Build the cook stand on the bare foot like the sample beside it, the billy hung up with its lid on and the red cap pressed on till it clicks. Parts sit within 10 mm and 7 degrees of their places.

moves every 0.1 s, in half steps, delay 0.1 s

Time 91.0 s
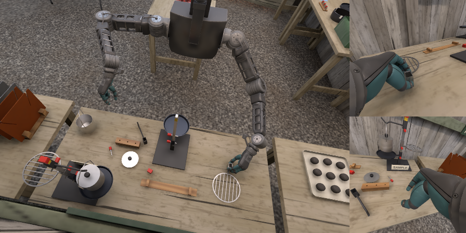C557 R421713410524595479434500424019t515523625i515571626m507544574r490540566e401663526 L599757329447584495526522594022t516469624i524432625m506433625r490460563e644707441

Lr500500497
Lr500500497
hold
L500486500r500499497
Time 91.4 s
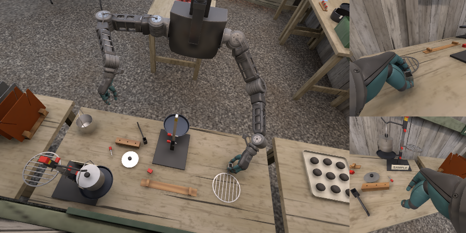C557 R421713410524595479434500424019t515523625i515571626m507544574r490540566e401663526 L599757329447584496526522594022t515469624i523432625m506433625r490460559e644707441

L500460500e524480502
L501434497
L501418497i498517495r500499499
L488412503
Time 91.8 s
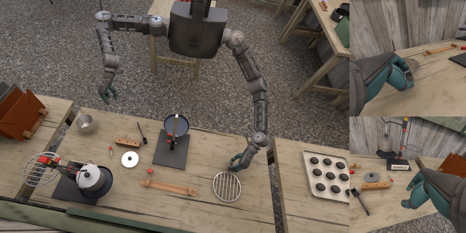C557 R421713410524595479434500424019t515523625i515571626m507544574r490540566e401664526 L599748329447585496526521594022t517469624i523431625m506434625r490459557e650702441

L468414510
L451416515497498502500t500470487r499499499
L435416520
L427420523497498502500
